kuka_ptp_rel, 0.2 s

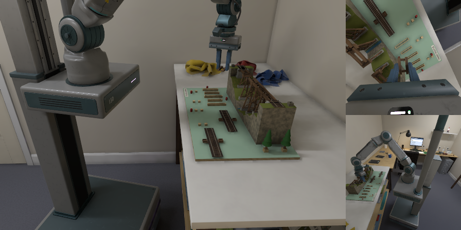R joints 11 43 49 103 -40 53 -19, 523 211 158, 0 0 -100, -97 25 0, 25. Torso joints 554. Base. Camera 548 -745 440, -21 86 -47, 97 23 0

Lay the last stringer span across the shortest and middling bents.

PTP_REL {A1 0.31, A2 6.23, A3 1.56, A4 -10.50, A5 -2.38, A6 6.45, A7 -18.29}
GRIP(19.1)
